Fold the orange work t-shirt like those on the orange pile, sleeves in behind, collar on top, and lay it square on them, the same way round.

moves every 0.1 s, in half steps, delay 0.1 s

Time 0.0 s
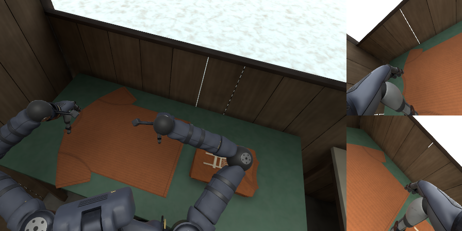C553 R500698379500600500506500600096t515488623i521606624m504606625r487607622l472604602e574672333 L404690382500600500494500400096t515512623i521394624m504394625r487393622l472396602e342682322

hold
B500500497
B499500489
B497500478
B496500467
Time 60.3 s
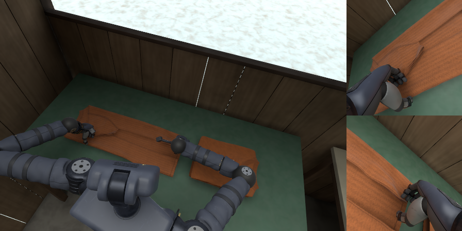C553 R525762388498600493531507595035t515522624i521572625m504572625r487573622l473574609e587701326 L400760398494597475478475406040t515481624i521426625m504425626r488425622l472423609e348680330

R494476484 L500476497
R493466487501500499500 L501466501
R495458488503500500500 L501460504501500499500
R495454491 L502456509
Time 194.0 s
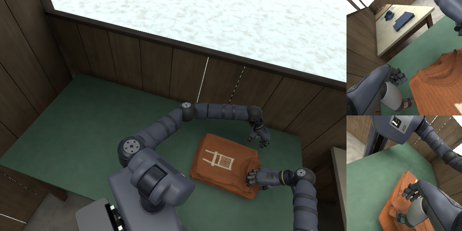C553 R613734328492600502405492530041t515519624i521575625m504575625r488575621l472578609e610688252 L625731385492600503405491531041t515482624i521425625m504425625r488424621l472423609e531694403

R496480490499500493500e500482489 L471472519496500493500
R495480491497500494500e499484490 L472474520497500494500
R496482490497500494500e499484490 L475476517499500496500
R498486491497500494500 L477480516499500496500
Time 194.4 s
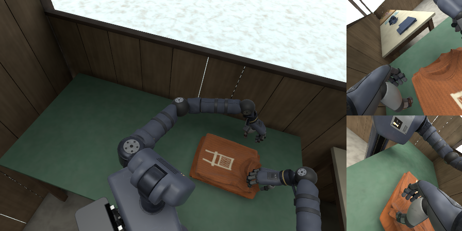C553 R612729326497600501405497530041t515519624i521575625m504575625r488575621l472578609e610683250 L619726389497600501405497531041t515482624i521425625m504425625r488424621l472423609e523694410

R499488493 L482482513497500497500
R497490494499500499500 L485486511497500497500
R497496497499500499500 L491492505
L496498501
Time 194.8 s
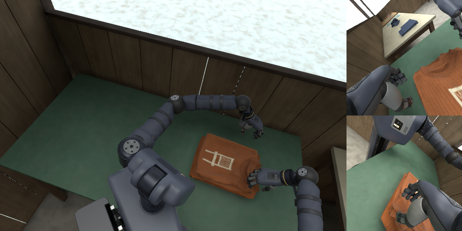C553 R612727324499600500405500530041t515519624i521575625m504575625r488575621l472578609e610681248 L616722392500600500405500531041t515482624i521425625m504425625r488424621l472423609e518694413

R500500500
hold
hold
R499502501500500497500 L503504497501500501500
R500504503 L506510492
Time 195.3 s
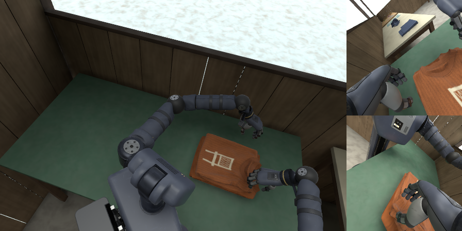C553 R612727324500600499405500530041t515519624i521575625m504575625r488575621l472578609e610681248 L615722392500600500405500531041t515482624i521425625m504425625r488424621l472423609e517694414

R501506504499500496500 L509512489501500504500
R501508504497500494500 L509514489503500506500
R501508504499500493500 L509514486503500506500
R500508506499500493500 L509516486501500504500e513494491
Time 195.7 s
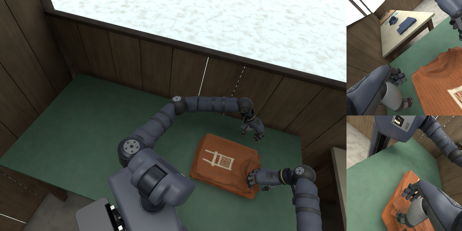C553 R612729325504600498405504530041t515519624i521575625m504575625r488575621l472578609e610681249 L617725389497600501405496531041t515482624i521425625m504425625r488424621l472423609e520694412

R500508506499500493500 L511518485501500504500
R500512506499500493500 L509520486503500506500
R501514507498500491500 L511524485501500507500
R503514506498500491500 L513524485503500506500
